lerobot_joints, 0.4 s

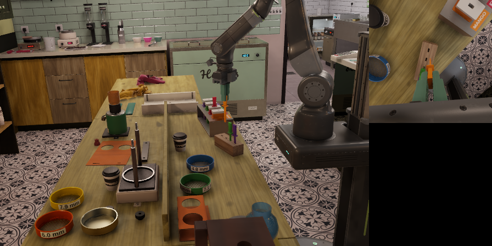R joints 27 24 107 0 49 18, 360 -228 224, 0 0 -100, -72 -70 0, 7. Torso joints 530. Base. Camera 589 1260 657, -3 -94 -34, -100 5 -4
{"j1.pos": 27.3, "j2.pos": 24.4, "j3.pos": 106.8, "j4.pos": 0.1, "j5.pos": 48.7, "j6.pos": 18.3, "grip.pos": 6, "t1.pos": 530.2, "forward.pos": 0.0, "left.pos": 0.0, "turn_left.pos": 0.0}

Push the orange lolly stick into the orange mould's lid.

{"j1.pos": 33.2, "j2.pos": 26.2, "j3.pos": 100.8, "j4.pos": 0.2, "j5.pos": 52.8, "j6.pos": -4.5, "grip.pos": 0, "t1.pos": 530.2, "forward.pos": 0.1, "left.pos": 0.0, "turn_left.pos": 0.0}
